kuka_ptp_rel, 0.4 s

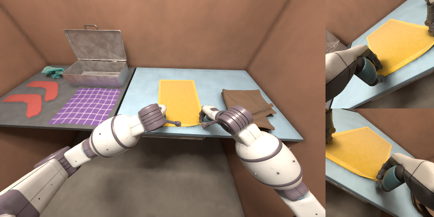R joints 34 40 -19 135 21 -87 37, 579 -214 870, 7 0 -100, 100 6 7, 3, tips 22 48 152, 29 71 153, 6 73 153. L joints 58 31 -54 132 11 -100 61, 572 30 872, 6 0 -100, -100 1 -6, 22, tips 21 -37 153, 30 -80 155, 6 -79 154. Torso joints 452. Base. Head 3 49. Camera 207 4 1406, 66 3 -75, 5 -100 0

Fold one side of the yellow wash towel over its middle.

R: GRIP(14.6)
R: SET_thumb({thumb_x -1.1, thumb_y -4.7, thumb_z 1.0})
R: SET_index({index_x -0.2, index_y 5.0, index_z 1.2})
R: SET_middle({middle_x 0.0, middle_y 1.8, middle_z 0.6})
L: PTP_REL {A1 0.05, A2 -0.02, A3 0.03, A4 0.01, A5 0.04, A6 -0.06, A7 -0.02}
L: GRIP(0.0)
L: SET_thumb({thumb_x 2.5, thumb_y -30.3, thumb_z -8.3})
L: SET_index({index_x -0.7, index_y 20.2, index_z -5.9})
L: SET_middle({middle_x 0.2, middle_y 9.2, middle_z -2.8})
